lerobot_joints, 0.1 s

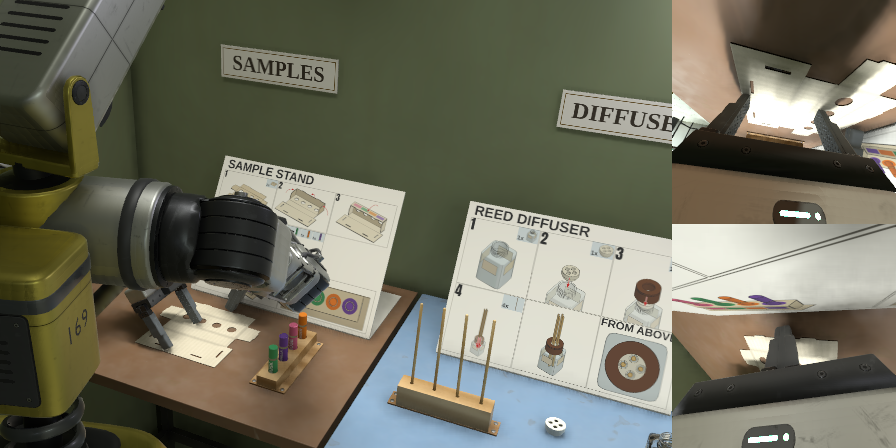R joints 52 9 -47 44 60 -68 34, 581 -79 15, 12 39 -91, -26 -87 -41, 0. L joints 82 10 -130 62 -31 40 -90, 466 -6 17, -15 -52 -84, 96 -28 0, 90. Torso joints 475. Base. Camera -652 -402 782, 91 8 -41, 11 -99 5
{"right_j1.pos": 51.5, "right_j2.pos": 9.5, "right_j3.pos": -46.8, "right_j4.pos": 43.6, "right_j5.pos": 60.4, "right_j6.pos": -68.2, "right_j7.pos": 33.6, "right_grip.pos": 0, "left_j1.pos": 81.7, "left_j2.pos": 10.3, "left_j3.pos": -129.9, "left_j4.pos": 62.0, "left_j5.pos": -30.9, "left_j6.pos": 39.8, "left_j7.pos": -89.6, "left_grip.pos": 82, "t1.pos": 474.6, "forward.pos": 0.0, "left.pos": 0.0, "turn_left.pos": 0.0}

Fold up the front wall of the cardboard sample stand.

{"right_j1.pos": 50.7, "right_j2.pos": 9.9, "right_j3.pos": -47.0, "right_j4.pos": 45.4, "right_j5.pos": 60.0, "right_j6.pos": -68.6, "right_j7.pos": 34.8, "right_grip.pos": 0, "left_j1.pos": 80.3, "left_j2.pos": 9.4, "left_j3.pos": -130.3, "left_j4.pos": 60.1, "left_j5.pos": -31.2, "left_j6.pos": 39.8, "left_j7.pos": -89.9, "left_grip.pos": 82, "t1.pos": 473.5, "forward.pos": 0.0, "left.pos": 0.0, "turn_left.pos": 0.0}
